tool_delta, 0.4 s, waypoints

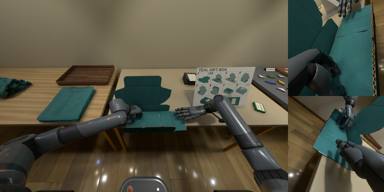R 317 601 368, -17 99 3, -97 -17 16, 28, tips 58 103 74, 33 142 96, 6 153 102, -22 144 97. L -53 580 358, -4 100 -2, -74 -4 -67, 28, tips 17 -24 124, 25 -68 124, 6 -70 125, -15 -70 121. Base. Head 0 45. Camera 1380, 0 71 71, 100 0 0

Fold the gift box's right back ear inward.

R442513504507502494499t500501500i500500500m500500500r500500500 L499503513497500500506t500500500i501490502m500498501r500500500 B500500500
